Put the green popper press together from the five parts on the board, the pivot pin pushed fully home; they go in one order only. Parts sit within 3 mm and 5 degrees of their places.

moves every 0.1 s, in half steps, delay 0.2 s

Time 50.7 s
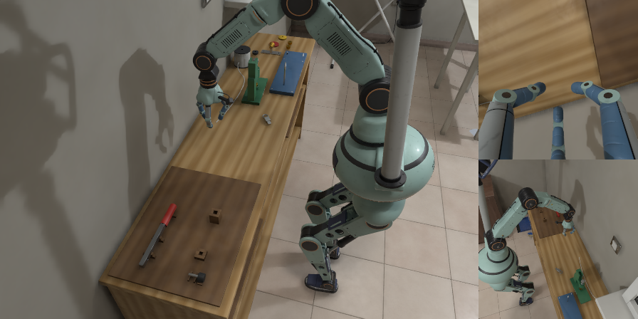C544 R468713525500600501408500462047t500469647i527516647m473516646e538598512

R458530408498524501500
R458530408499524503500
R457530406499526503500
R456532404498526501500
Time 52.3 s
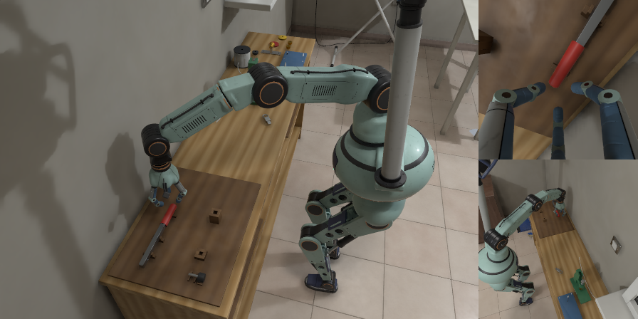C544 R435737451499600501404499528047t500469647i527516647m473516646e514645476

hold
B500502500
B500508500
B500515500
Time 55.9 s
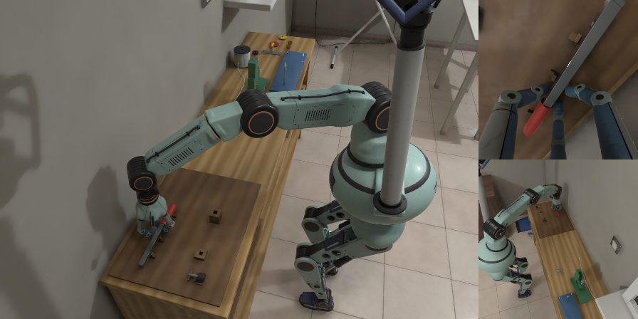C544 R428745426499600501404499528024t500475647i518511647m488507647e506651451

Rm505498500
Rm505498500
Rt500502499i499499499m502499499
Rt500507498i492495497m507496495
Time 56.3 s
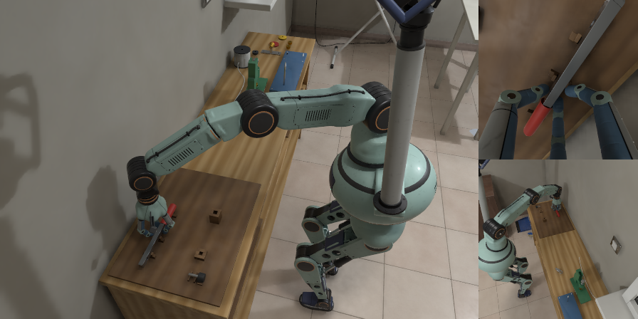C544 R428745426499600501404499528021t500475647i518511647m492505647e506651451

Rt500514494i484490491m515491488
Rt500520490i477486485m522486481
Rt500520490i481489487m519486483
Rm520486483
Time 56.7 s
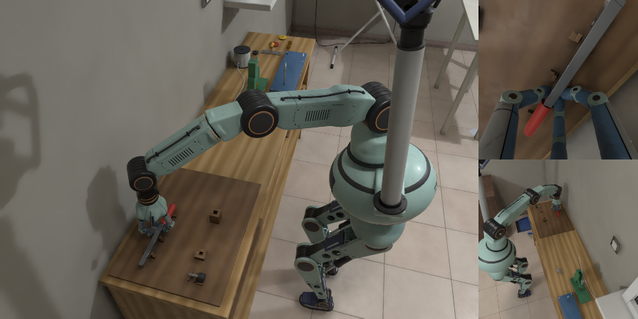C544 R428745426499600501404499528010t500478646i511507644m498504644e506651451

hold
hold
R500496500
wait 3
R498490501
R498482501
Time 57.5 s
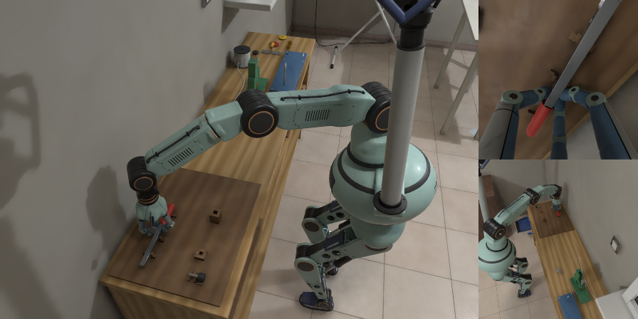C544 R428745426499600501404499528007t500480645i509504642m499504644e506650451

R500470500
R500460500
R500458500
R501464502
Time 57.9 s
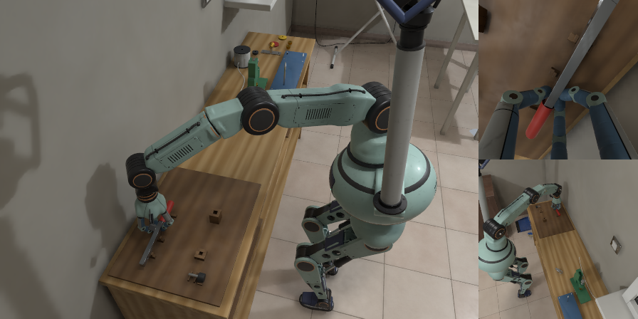C544 R428741426499600501404499528007t500480645i509504642m499504644e506648451

R501476502
hold
R500496500
hold
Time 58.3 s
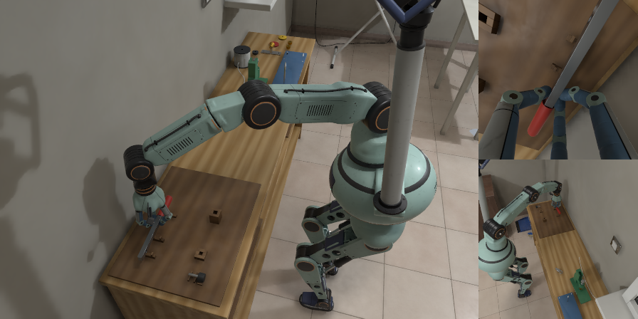C544 R428735427499600501404499528007t500480645i509504642m499504644e507644452

B500499500
B500496500
B500490500
B500482500
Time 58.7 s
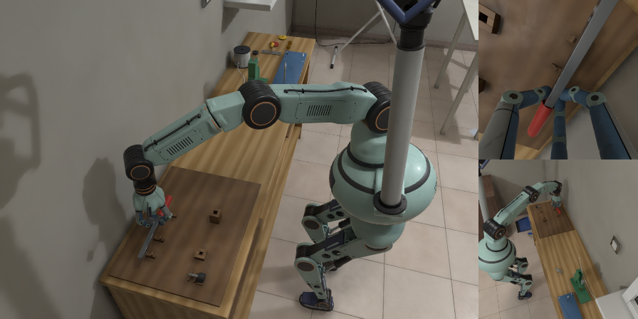C544 R428735427499600501404499528007t500480645i509504642m499504644e507644452

B500475500
B500471500
R501496502 B500469500
B500467500
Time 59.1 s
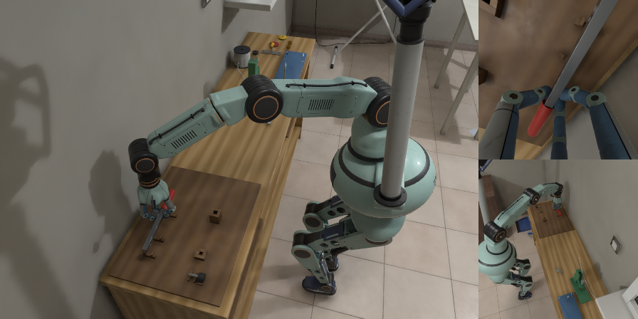C544 R430735435499600501404499528007t500480645i509504642m499504644e509644459

B500467500
B500470500
B500475500
B500480500
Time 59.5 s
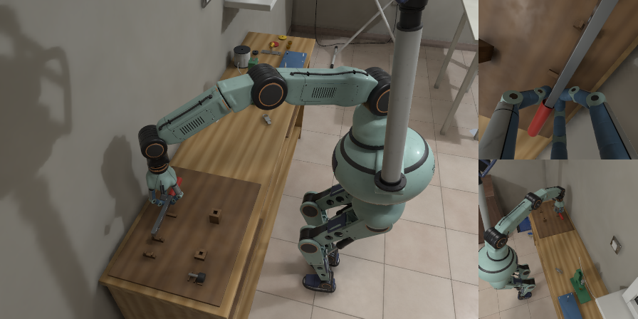C544 R434735447499600501404499528007t500480645i509504642m499504644e513644472

B500487500
B500494500
hold
hold
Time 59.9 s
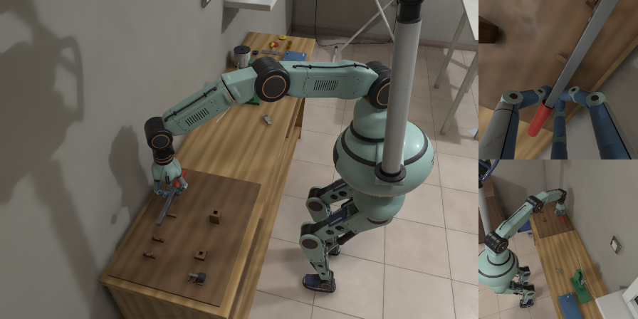C544 R437735456499600500404499528007t500480645i509504642m499504644e516644481

hold
hold
R506492515
R514488534
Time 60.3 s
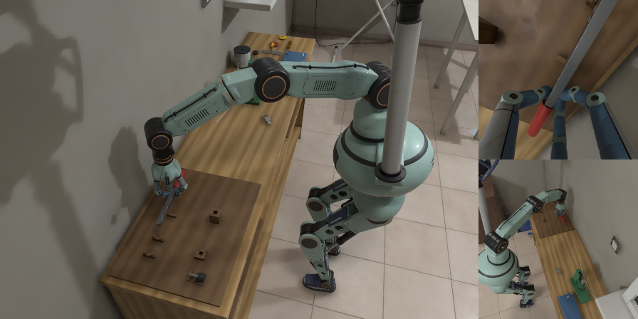C544 R437735456499600501404499528007t500480645i509504642m499504644e516644481

R523480562
R531474583
R537468596
R538468598
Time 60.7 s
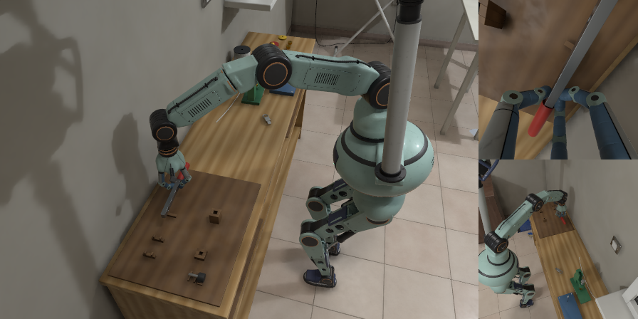C544 R440732466498600501404498528007t500480645i509504642m499504644e517636485

R537468599
R538468600501500497500
R537470599
R538470600
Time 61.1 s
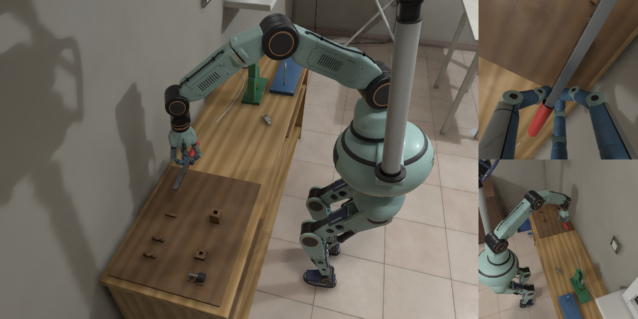C544 R447727484498600500404498528007t500480645i509504642m499504644e522620497

R538470598
R537468599
R536470597
R537470599
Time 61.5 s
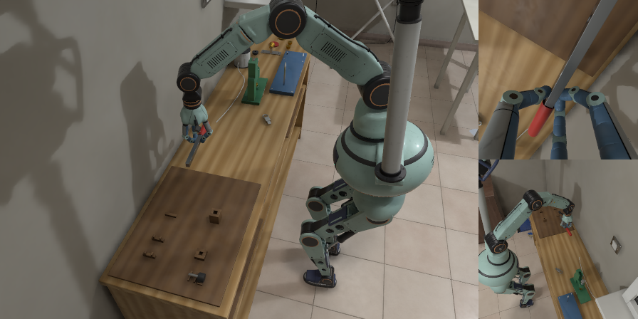C544 R456720509499600500404499528007t500480645i509504642m499504644e529609508

R538470598
R538472598
R537472599500502500500
R538470600
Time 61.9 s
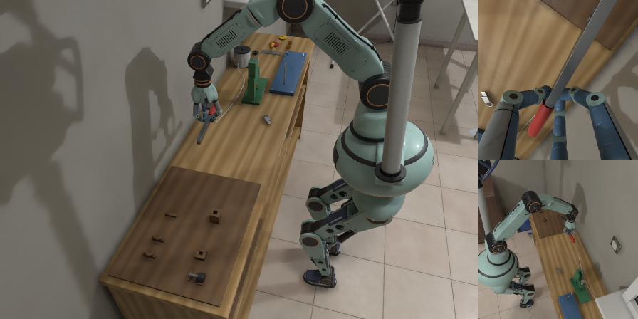C544 R464714530499600500404499528007t500480645i509504642m499504644e535603517

R538472598
R537472596
R538474598
R539472599
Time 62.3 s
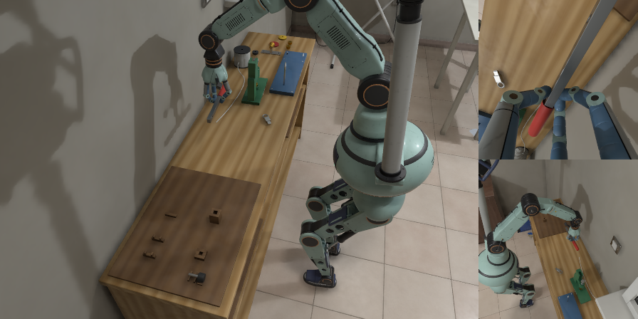C544 R472708552499600500404499529007t500480645i509504642m499504644e542598525

R539472599
R539474599
R541476598
R540476596
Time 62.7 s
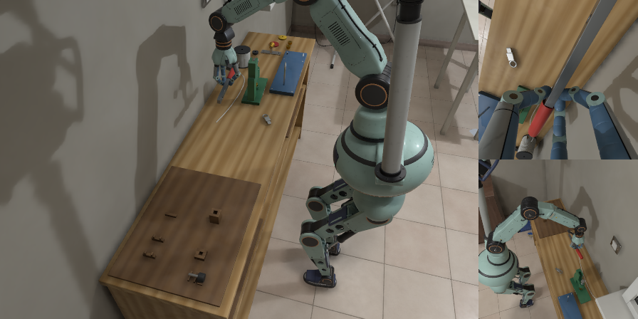C544 R481702574499600500404499529007t500480645i509504642m499504644e547597533

R541478598
R544480599
R544480599
R543482597
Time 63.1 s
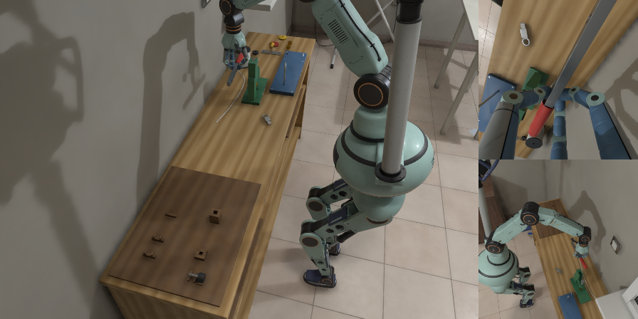C544 R490698595499600500404499529007t500480645i509504642m499504644e550598542

R544484599501502497500
R544486599
R546488597502500492500
R546490597501500487500
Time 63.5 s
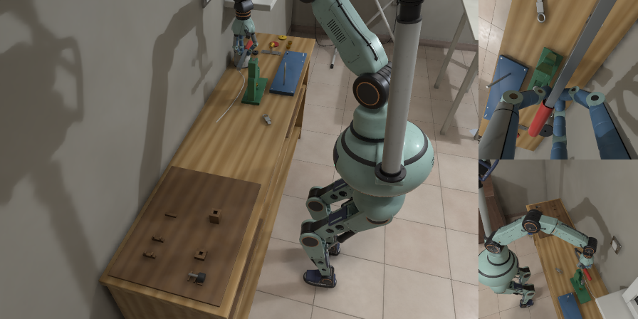C544 R499694617501600500404501530007t500480645i509504642m499504644e553603552

R546496597500500486500
R543504594498500487500
R537514579499500488500
R527524557
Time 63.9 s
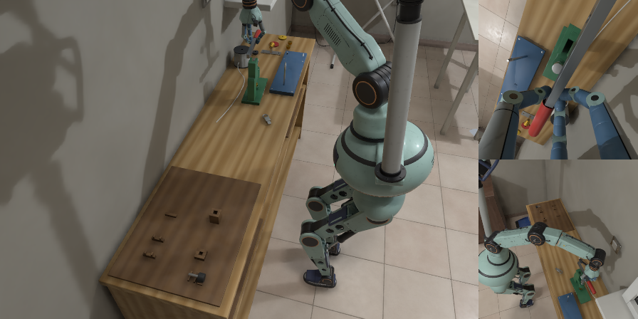C544 R510693638509600499405509530007t500480645i509504642m499504644e553615566

R516526530
R506522513502500499500
R501512504
hold
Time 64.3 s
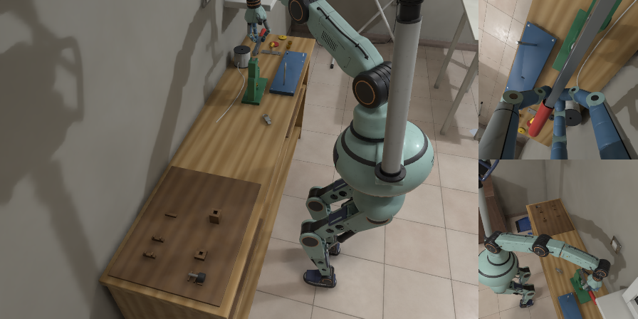C544 R515699649513599499405513530007t500480645i509504642m499504644e554631576

hold
hold
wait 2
R501500497
hold
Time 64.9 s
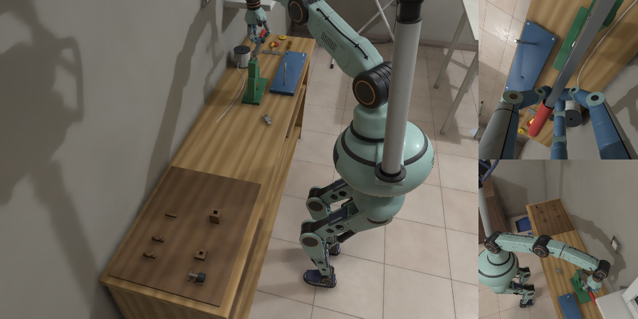C544 R515700649513599499405513530007t500480645i509504642m499504644e554632577

R499498498
hold
hold
R500504500500502500500
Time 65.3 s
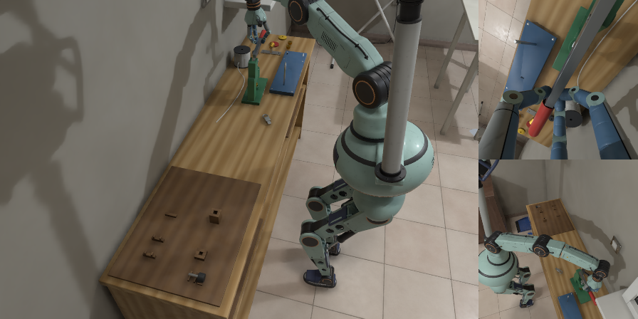C544 R515700649513599499405513530007t500480645i509504642m499504644e554632576

R500508500502504499500
R500510500
R499508498
R499506498
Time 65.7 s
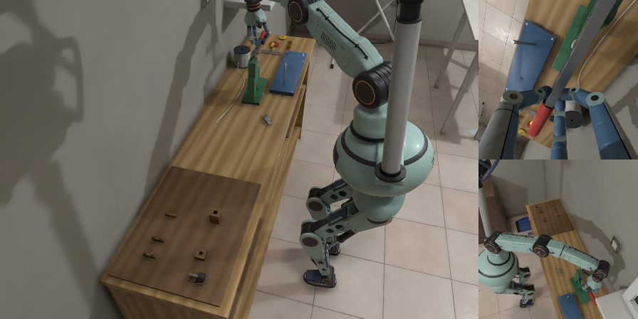C544 R515701649514599499406513531007t500480645i509504642m499504644e554632576

R497502499
hold
R498498501501500504500
R498498501502500506500
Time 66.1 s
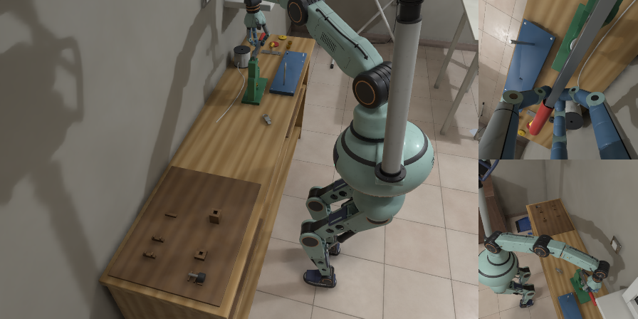C544 R514703649514599500406513531007t500480645i509504642m499504644e553633576

R498498501503500508500
R500498500502500510500
R502498499502500513500
R503500498
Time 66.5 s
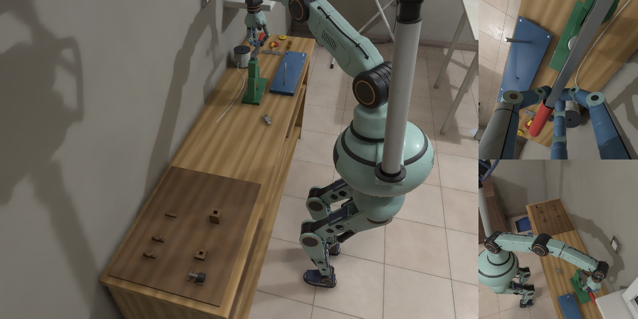C544 R514703649509600501405508531007t500480645i509504642m499504644e554630576

R503504498
R502512499
R502516499
R502514499503500501500
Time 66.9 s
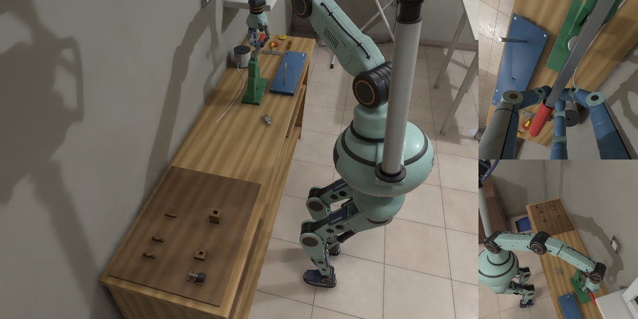C544 R514705649504600501405503531007t500480645i509504642m499504644e556625574

R501510497
R497506492502500499500
R496502488502500499500
R496498483
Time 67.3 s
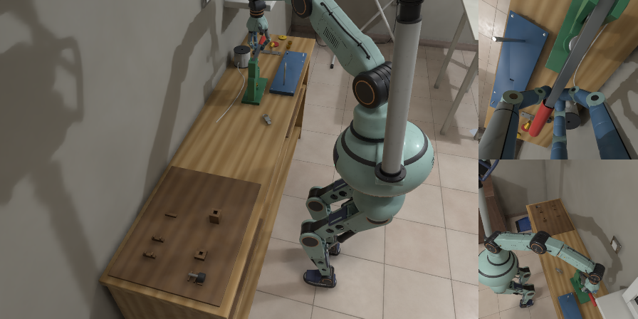C544 R514708649503600503405503531007t500480645i509504642m499504644e556625574

R495496479
R496498481
R497500482
R498498490
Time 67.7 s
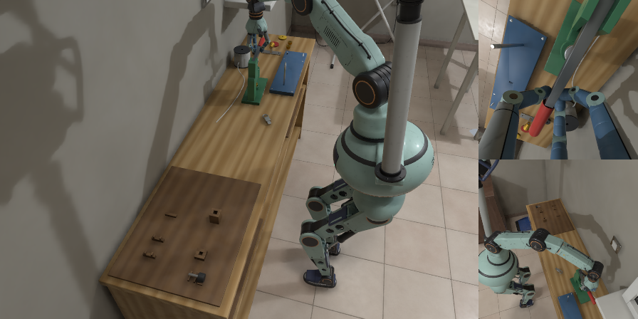C544 R513708645504600503405503531007t500480645i509504642m499504644e555622572

hold
hold
R499500496t500510496i491495495m510492492
Rt500501500i499500500m501500500
Rt500498500i502501500m498501500
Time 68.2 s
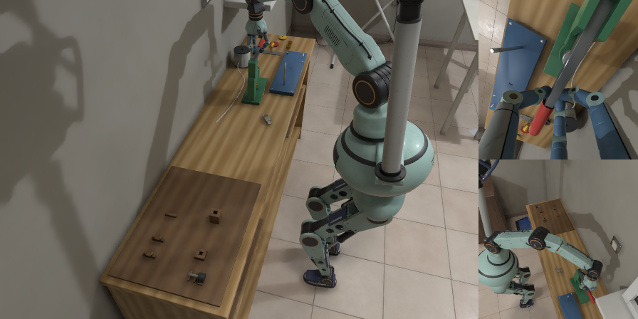C544 R513708643504600503405503531007t500480645i509504642m499504644e555620570

Rt500496500i504502500m497502500
Rt500489500i510506501m485507500
Rt500485500i513508503m474512500
Rt500491500i512508503m478510501
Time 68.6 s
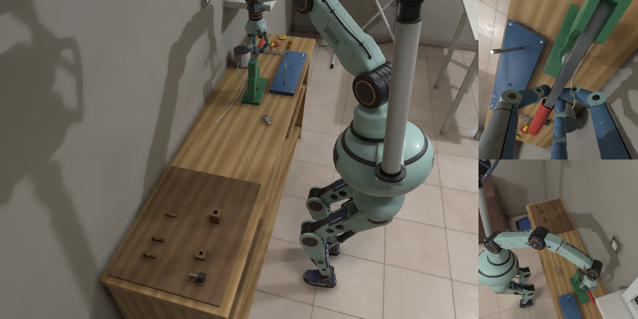C544 R513708643504600503405503531012t500477646i511505643m496506645e555620570

Rt500500501i509506502m487506501
Rm496501501
Ri503502501m499500501
Rt500501500
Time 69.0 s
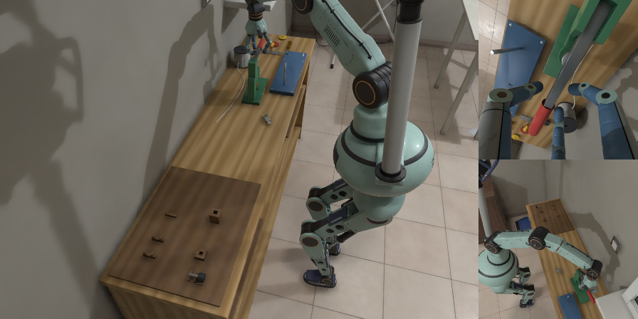C544 R513708643504600503405503531046t500465646i524514645m474516645e555620570

hold
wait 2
R500484500
R499466498
R497456485
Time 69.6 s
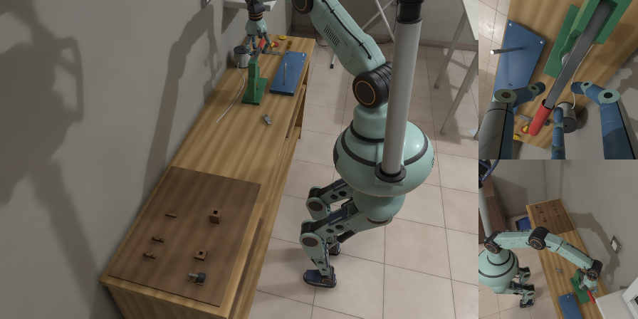C544 R513708643504600503405503531047t500468647i527516646m473516646e555620570

R493456469
R487462439498498501500
R480472412497496502500t500504500i497498500m503498500
R478482398497496502500t500506498i493496498m506496498
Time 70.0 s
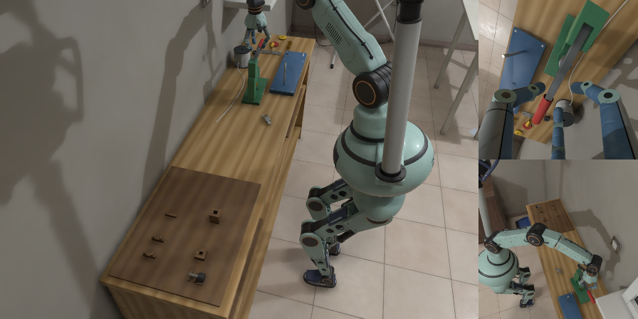C544 R512699638504600503405502531047t500468647i527516646m473516646e556614567

R477488392498496504500t500503500i497499500m503498500
R478494391498496504500t500507498i492496498m508495498
R479496393497496502500t500499501i501501501m498501501
R479500393497496499500i502501501m498501501
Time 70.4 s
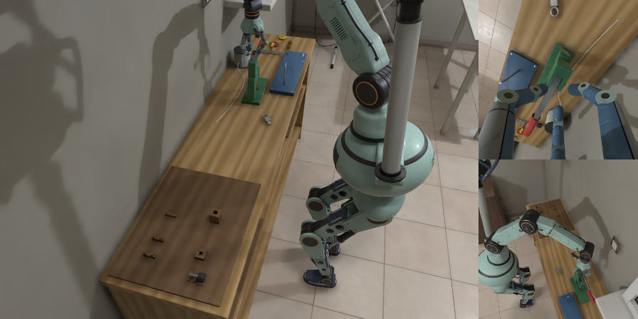C544 R507695616501600502404500528038t500473646i523513646m477514646e557600553

R478504391497496499500
R478506391497494499500
R479506393
R479508393500496500500
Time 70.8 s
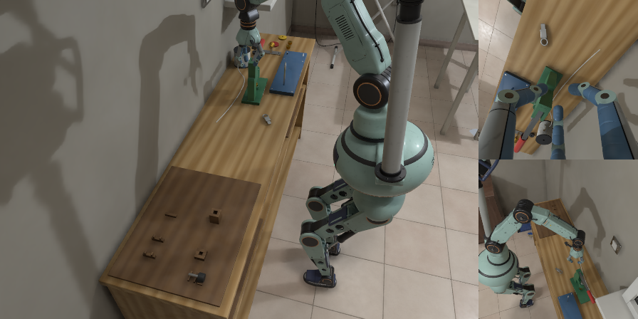C544 R502696592500600501403500525039t500472647i523514646m476514646e558591540

R479510393498496501500
R480512390498496501500
R481514392497496499500
R480512394497494499500
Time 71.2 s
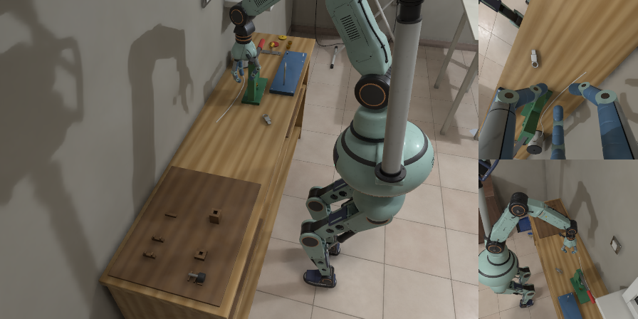C544 R498698568500600501402499522040t500472647i524514647m476514646e559587529

R479514393
R481514392500496500500
R480514394500496500500
R480516394498496501500
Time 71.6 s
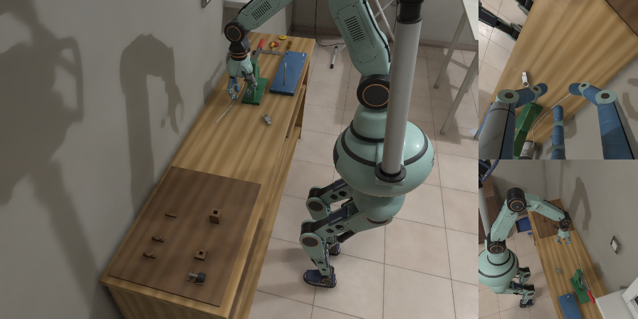C544 R494701544500600501402500519040t500472647i524514647m476514646e559585521

R479518393498496501500
R481518392497496499500
R481516392497496499500
R480516394498496501500
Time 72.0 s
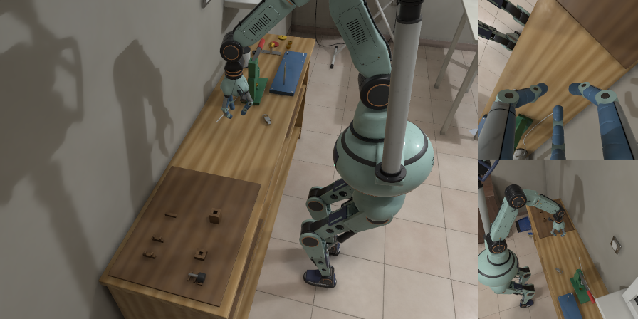C544 R489704520500600502401499515040t500472647i524514647m476514646e557585514

R480518394498494501500
R480518390
R479518393497496499500
R481520392498496501500
